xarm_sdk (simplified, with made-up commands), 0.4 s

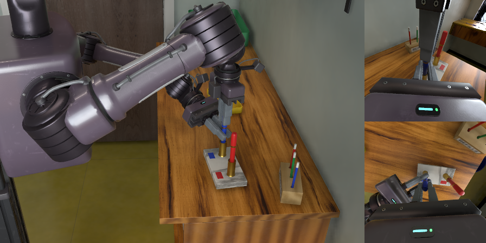R 505 15 141, 0 0 -100, 4 -100 0, 13. L 508 12 91, 33 -87 -36, -93 -36 1, 11. Base. Camera 56 -864 740, 30 80 -53, 94 -34 1
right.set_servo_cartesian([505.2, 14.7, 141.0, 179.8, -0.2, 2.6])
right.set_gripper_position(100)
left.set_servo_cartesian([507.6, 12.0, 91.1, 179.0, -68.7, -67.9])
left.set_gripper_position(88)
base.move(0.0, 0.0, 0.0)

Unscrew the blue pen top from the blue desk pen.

right.set_servo_cartesian([505.2, 14.7, 140.4, 179.9, 0.0, 43.8])
right.set_gripper_position(4)
left.set_servo_cartesian([507.6, 12.1, 91.2, 179.3, -68.6, -68.2])
left.set_gripper_position(1)
